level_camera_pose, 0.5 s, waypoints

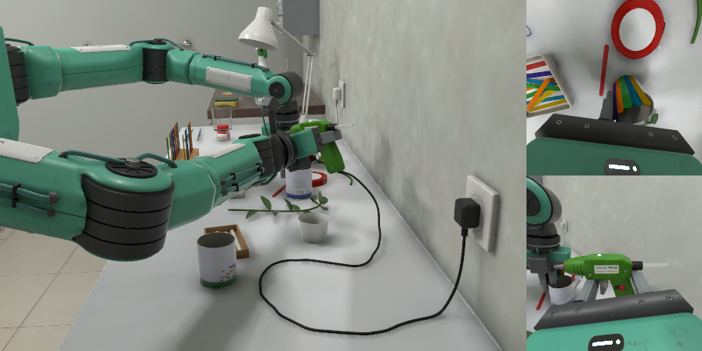R 116 256 1041, 69 3 72, 68 -37 -63, 55. L 44 381 1210, 0 100 0, 91 0 -41, 6. Base. Camera 438, -1 30 95, 100 4 0
R529564510569503572568463437055 L511595553500600500591500459006 B500500500

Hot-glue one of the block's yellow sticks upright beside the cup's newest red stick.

R529564510569503572567463436055 L511592553500600500591500459020
